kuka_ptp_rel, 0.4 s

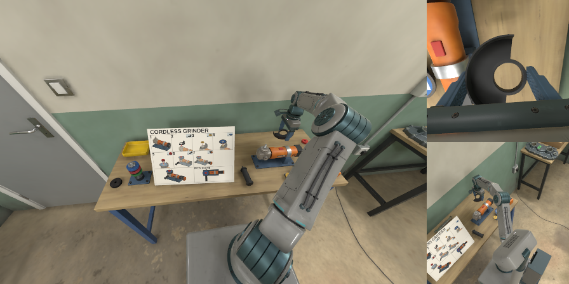R joints 53 49 34 69 -26 66 75, 587 -363 143, 5 0 -100, 100 -7 5, 83. Torso joints 537. Base. Camera 5 138 702, 71 -10 -70, -14 -99 0

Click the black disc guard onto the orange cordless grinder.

PTP_REL {A1 0.16, A2 -2.29, A3 2.12, A4 3.53, A5 -2.41, A6 2.37, A7 -12.30}
GRIP(72.7)
